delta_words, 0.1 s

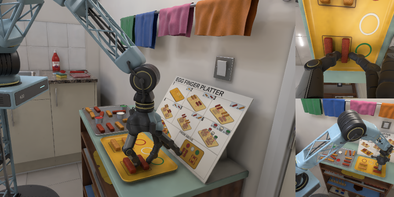R 5 385 620, 2 100 0, 90 -2 44, 21, tips 0 -23 176, 30 119 162, 0 22 178, -30 124 158. Camera 1277, 1 27 96, 100 -5 0

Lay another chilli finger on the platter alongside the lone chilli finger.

R right 0 open 3t500499500i500503497m500501500r500500499
